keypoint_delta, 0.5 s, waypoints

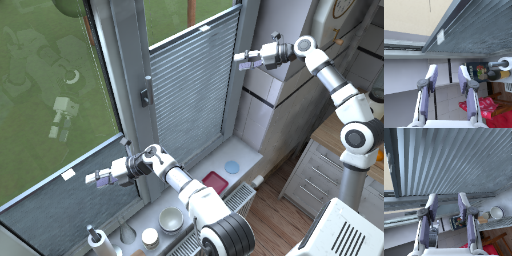R 188 599 825, -86 44 27, 49 86 14, 38. L -282 772 436, -90 43 -10, 40 89 23, 39. Camera 2169, 2 76 65, 100 -2 0

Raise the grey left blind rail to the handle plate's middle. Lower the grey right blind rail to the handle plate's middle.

R421463490528385566471402550 L480570488453402535501388561
